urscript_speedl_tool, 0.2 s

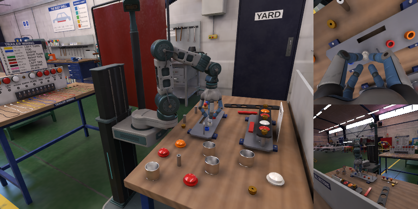R 278 435 952, 0 100 0, 98 0 -19, 29, tips 0 -24 157, 24 0 158, 0 24 157, -24 0 157. Base. Camera 524, -2 35 94, 100 7 0

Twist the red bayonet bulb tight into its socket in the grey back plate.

speedl(in_tool([0.003, -0.002, -0.035, 0.00, 0.00, 0.00]), a=5)
rq_move(199)
set_thumb([0.000, -0.017, 0.000])
set_index([0.011, 0.000, 0.000])
set_middle([0.000, 0.017, 0.000])
set_ring([-0.018, 0.000, 0.000])
set_base([0.000, 0.000, 0.00])
